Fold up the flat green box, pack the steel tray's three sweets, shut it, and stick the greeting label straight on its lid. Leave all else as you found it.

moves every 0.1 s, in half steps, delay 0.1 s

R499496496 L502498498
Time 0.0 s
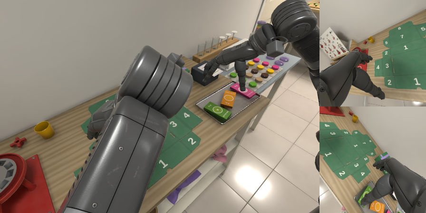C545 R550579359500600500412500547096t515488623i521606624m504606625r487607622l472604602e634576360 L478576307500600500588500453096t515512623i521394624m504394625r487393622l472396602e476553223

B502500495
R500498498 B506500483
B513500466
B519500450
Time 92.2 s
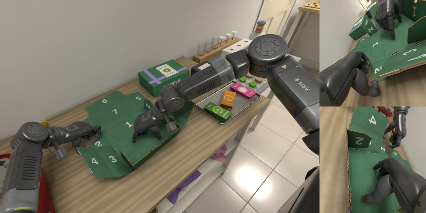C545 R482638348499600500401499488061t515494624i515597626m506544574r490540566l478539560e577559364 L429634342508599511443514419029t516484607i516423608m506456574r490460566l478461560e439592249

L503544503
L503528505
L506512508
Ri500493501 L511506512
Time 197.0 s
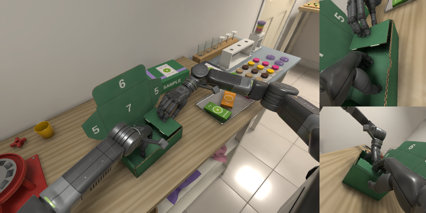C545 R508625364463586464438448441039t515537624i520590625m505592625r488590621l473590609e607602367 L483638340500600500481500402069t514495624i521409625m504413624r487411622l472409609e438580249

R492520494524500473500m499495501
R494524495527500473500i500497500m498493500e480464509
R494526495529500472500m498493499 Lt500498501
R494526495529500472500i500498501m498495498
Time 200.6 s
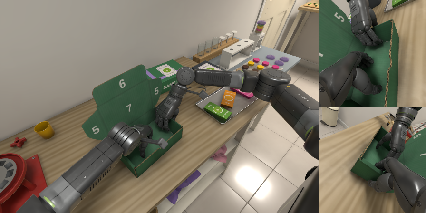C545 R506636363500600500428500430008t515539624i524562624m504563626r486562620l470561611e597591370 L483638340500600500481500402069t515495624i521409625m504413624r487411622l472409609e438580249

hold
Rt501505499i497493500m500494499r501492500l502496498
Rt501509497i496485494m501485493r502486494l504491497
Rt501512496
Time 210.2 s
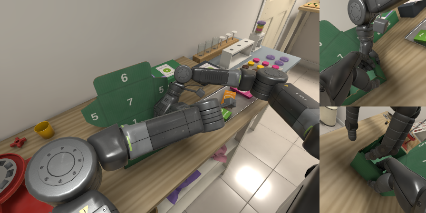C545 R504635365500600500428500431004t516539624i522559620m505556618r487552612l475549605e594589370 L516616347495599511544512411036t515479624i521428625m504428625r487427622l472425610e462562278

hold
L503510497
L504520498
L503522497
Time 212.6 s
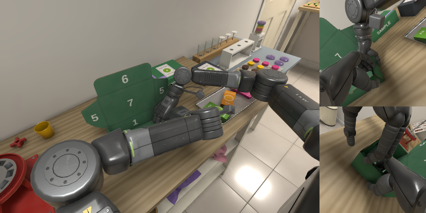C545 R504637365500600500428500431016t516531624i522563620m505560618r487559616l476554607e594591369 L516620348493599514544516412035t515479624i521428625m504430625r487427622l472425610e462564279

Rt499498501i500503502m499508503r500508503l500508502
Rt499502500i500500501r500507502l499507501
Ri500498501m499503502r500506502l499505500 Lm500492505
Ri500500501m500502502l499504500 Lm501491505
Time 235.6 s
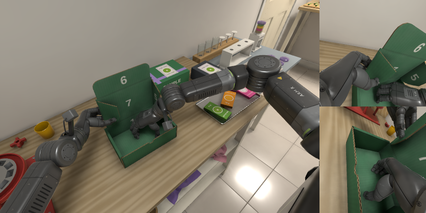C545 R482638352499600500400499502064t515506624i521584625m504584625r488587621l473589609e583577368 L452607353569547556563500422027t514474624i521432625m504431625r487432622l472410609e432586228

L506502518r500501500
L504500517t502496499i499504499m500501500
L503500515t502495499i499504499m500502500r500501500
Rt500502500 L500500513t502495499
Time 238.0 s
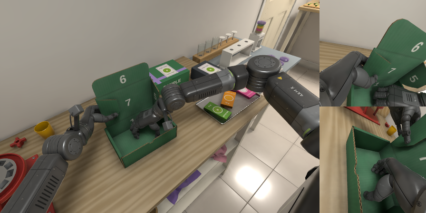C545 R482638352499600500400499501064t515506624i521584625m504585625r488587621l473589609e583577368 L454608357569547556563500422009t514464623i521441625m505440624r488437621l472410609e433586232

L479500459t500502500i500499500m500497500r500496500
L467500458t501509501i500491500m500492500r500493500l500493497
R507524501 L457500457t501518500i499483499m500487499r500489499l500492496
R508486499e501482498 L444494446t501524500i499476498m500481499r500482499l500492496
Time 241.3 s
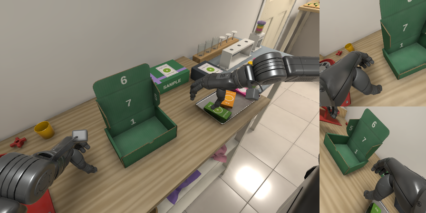C545 R537600361477597511413474543064t515508624i521586625m504586625r488587621l473589609e647572355 L445607311529594519556499417069t515495624i521411625m504411625r488411621l473413610e433572204

R487500487 B500490500
R486500486 B500488500
R483500483 B500486500
R480498481 B500486500
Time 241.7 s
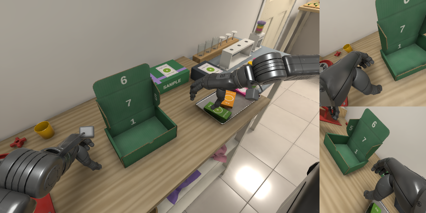C545 R537600361477597511413474543064t515508624i521586625m504586625r488587621l473589609e646571359 L448607314529594519556499417069t515495624i521411625m504411625r488411621l473413610e436572206

R480498483 B500487500
R484498484e482486509 B500489500
R489498488e488490505 B500492500
R494498492e493492502 B500496500
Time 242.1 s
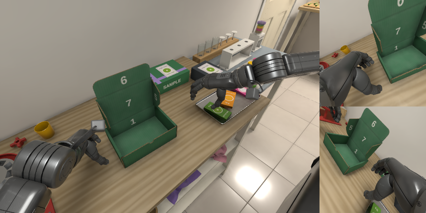C545 R537600361477597511413474543064t515508624i521586625m504586625r488587621l473589609e646568365 L452607317529594519556499417069t515495624i521411625m504411625r488411621l473413610e440572209

hold
hold
hold
hold
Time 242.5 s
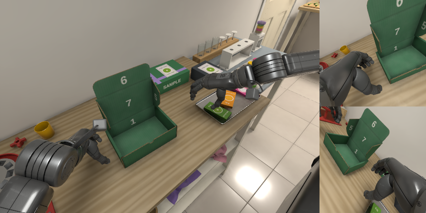C545 R537600361477597511413474543064t515508624i521586625m504586625r488587621l473589609e646567366 L453607317529594519556499417069t515495624i521411625m504411625r488411621l473413610e441572210

hold
R531514528498500496500t500498500i500502500m500502500r500501500l500502499
R558528558496500492500t500497500i500503500r500502500
R575538575495500491500m500502500
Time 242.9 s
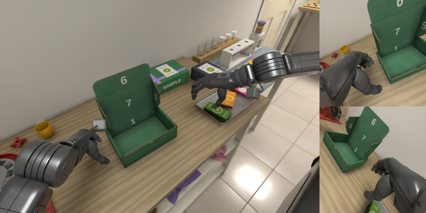C545 R540602365479597510413476543065t515507624i521587625m504587625r488588621l473589609e648569365 L452607317529594519556499417069t515495624i521411625m504411625r488411621l473413610e441572210

R574538574495500491500
R574538574495500488500
R572538573495500488500
R572538573495500488500
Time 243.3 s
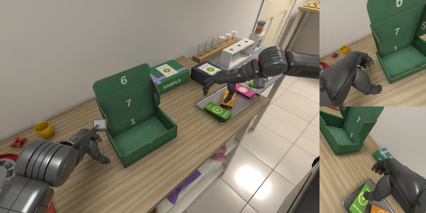C545 R556610380486599506411485544069t515505624i521589625m504588625r488589621l473587610e660576357 L453607317529594519556499417069t515495624i521411625m504411625r488411621l473413610e441572210

R571538574496500489500
R573538575496500489500
R572536573496500489500
R572536573495500488500
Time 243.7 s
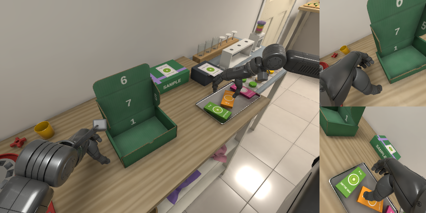C545 R571618395493600502411493544069t515505624i521589625m504588625r488589621l473587610e666580352 L453607317529594519556499417069t515495624i521411625m504411625r488411621l473413610e441572210

R566534568496498489500
R544522544498498493500
R517508517501500496500
hold
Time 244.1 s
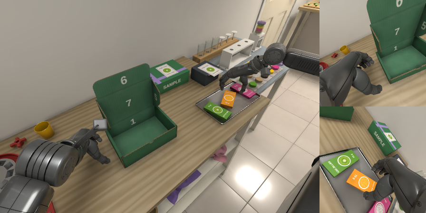C545 R582624406499600499410500543069t515505624i521589625m504588625r488589621l473587610e667580351 L453607318529594519556499417069t515495624i521411625m504411625r488411621l473413610e441572210

hold
R498496496500500500500
R500516497
R500552497
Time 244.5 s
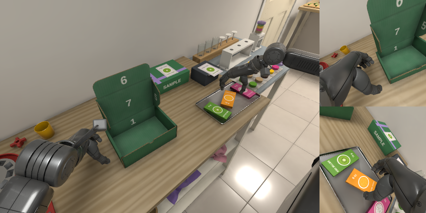C545 R582624406500600500410500544069t515505624i521589625m504588625r488589621l473587610e667580351 L453607317529594519556499417069t515495624i521411625m504411625r488411621l473413610e441572210

R501570496
R500558497
R500532497
hold
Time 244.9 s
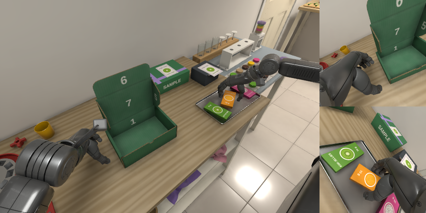C545 R582636406500600500410500544069t515505624i521589625m504589625r488589621l473587610e667581351 L453607317529594519556499417069t515495624i521411625m504411625r488411621l473413610e441572210

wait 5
R498498499
hold
hold
hold
Rt500507500i500495500m500495500r500495500l499499500
hold
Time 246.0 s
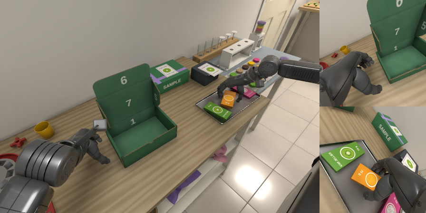C545 R582637406500600500410500544069t515505624i521589625m504588625r488589621l473587610e667581351 L453607317529594519556499417069t515495624i521411625m504411625r488411621l473413610e441572210

Ri500495500m500495500r500495500
Rt500505500i500495500m500495500r500495500l499502499
Rt500505500i500495500m500495500r500495500l499503498
Ri500495500m500495500r500495500l499504498
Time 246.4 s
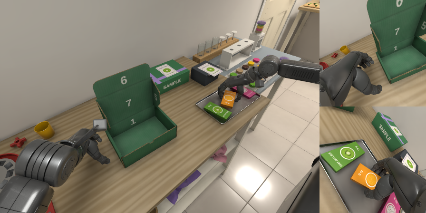C545 R582637406500600500410500544054t515513624i521582625m504582625r488582621l473583611e667581351 L453607317529594519556499417069t515495624i521411625m504411625r488411621l473413610e441572210

Rt500500501i501500500m500499500r500495500l499508498
Rt500505500i500498500
Rt501511499i500496500m500499500r500499500
Rt501514498i500494499m500497499r500498500
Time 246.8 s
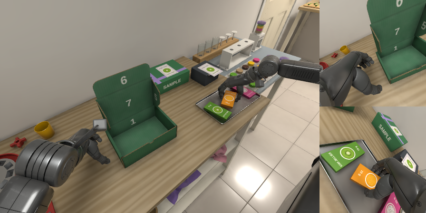C545 R582637406500600500410500544053t515513625i521580625m504580625r488579621l473589609e667581351 L453607317529594519556499417069t515495624i521411625m504411625r488411621l473413610e441572210

R498480499
R497448497t500513498i500492499m500495499
R482426488500508500500
R457424470500518500500
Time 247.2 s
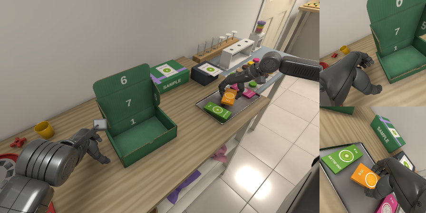C545 R581631406500600500410500544050t516515624i521580625m504580625r488579622l472590609e667581351 L453607318529594519556499417069t515495624i521411625m504411625r488411621l473413610e441572210

R433436452500528500500
R419446444500534500500
R412456440500534500500
R410460439500532500500
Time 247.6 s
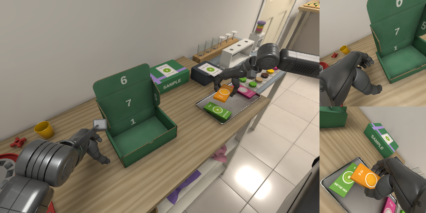C545 R568619396500600500421500561050t516514624i521579625m504579625r488579622l472590609e663579355 L453607317529594519556499417069t515495624i521411625m504411625r488411621l473413610e441572210

R410468436500528500500e424470554
R408474432500522500500e413464552
R410482433500516500500
R410488433499512502500
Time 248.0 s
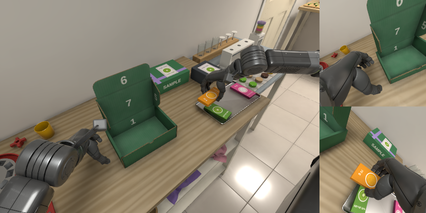C545 R549613384500600500433500574050t516514624i521579625m504579625r488579622l472590609e648574366 L453607317529594519556499417069t515495624i521411625m504411625r488411621l473413610e441573210

R409494431499508502500t499513499
R411496429500506500500
R409496431500506500500e381474521
R411496432500506500500e382472511
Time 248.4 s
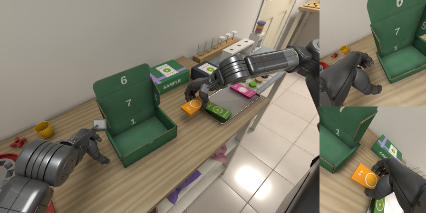C545 R531612370500600500437500578050t515514625i521579625m504579625r488579622l472590609e625568374 L453607317529594519556499417069t515495624i521411625m504411625r488411621l473413610e441573210

R411496432499506502500e378474500
R412498430500506500500
R413494433502506501500
R411494432502506501500
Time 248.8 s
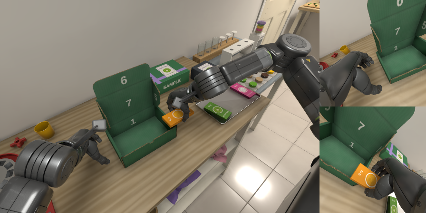C545 R514612358500600500440500580050t515514625i521579625m504579625r488579622l472590609e600563374 L452607317529594519556499417069t515495624i521411625m504411625r488411621l473413610e441572210

R406498444e387490467
R401502460499504502500e392498461
R400508490e411506463
R399514518e426516467
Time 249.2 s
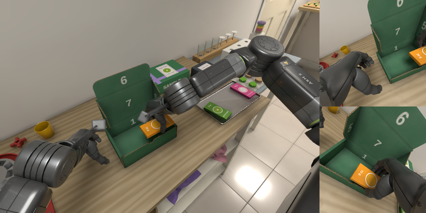C545 R492612346500600500444500583050t515514625i521579625m504579625r488579622l472590609e577561368 L452607317529594519556500417069t515495624i521411625m504411625r488411621l473413610e441572210

R423512530
R462506521
hold
hold
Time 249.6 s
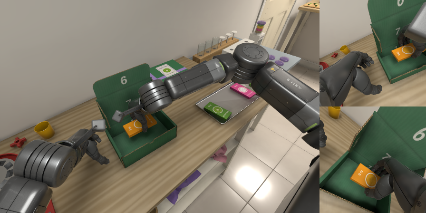C545 R478615350500600500444501583050t515514625i521579625m504579625r488579622l472590609e565564363 L452608317529594519556499417069t515495624i521411625m504411625r488411621l473413610e441572210

hold
hold
hold
R504498501
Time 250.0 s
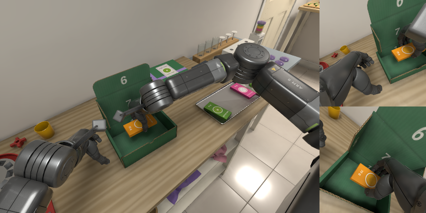C545 R479615350500600500444500583050t515514625i521579625m504579625r488579622l472590609e566564363 L452607317529594519556499417069t515495624i521411625m504411625r488411621l473413610e441572210

R506496502
hold
hold
R503498500
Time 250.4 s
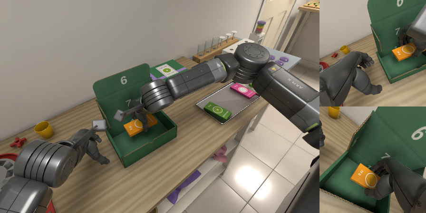C545 R479615350500600500444500583050t515514625i521579625m504579625r488579622l472590609e566564363 L452607317529594519556499417069t515495624i521411625m504411625r488411621l473413610e441572210

hold
R503504500
R499534504
R497568510
R497588510e490544502
R499584504
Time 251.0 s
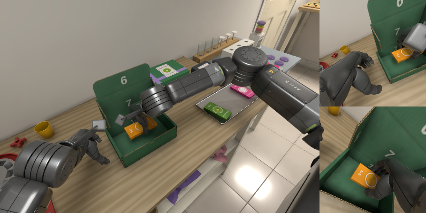C545 R478622351500600500444500583050t515514625i521579625m504579625r488579622l472590609e565568364 L452607317529594519556499417069t515495624i521411625m504411625r488411621l473413610e441572210

R502566501
R503544500
R503518500t499513498r500497499
hold
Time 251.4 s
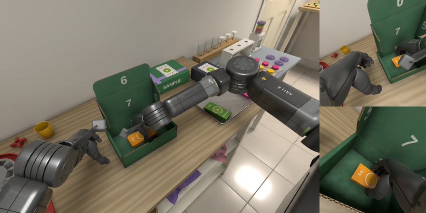C545 R478636352500600500444500583050t515514625i521579625m504579625r488579622l472590609e564576364 L452607317529594519556499417069t515495624i521411625m504411625r488411621l473413610e441572210

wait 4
R503496500
hold
hold
Rt500507499i500497500m500498500r500499500
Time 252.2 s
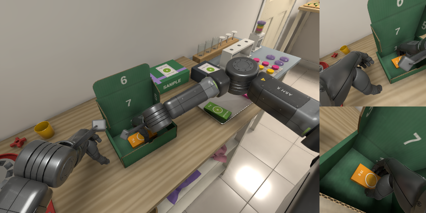C545 R478637352500600500444500583050t514514624i521579625m504579625r487579621l472590609e564576364 L452607317529594519556499417069t515495624i521411625m504411625r488411621l473413610e441572210

Rt500501500i500499500m500499500r500499500
Rt500499500i500501500m500501500r500501500l500501500
Rt500499500i500502500m500502500r500502500l500502499
Rt500499500i500503500m500503500r500503500l500503499
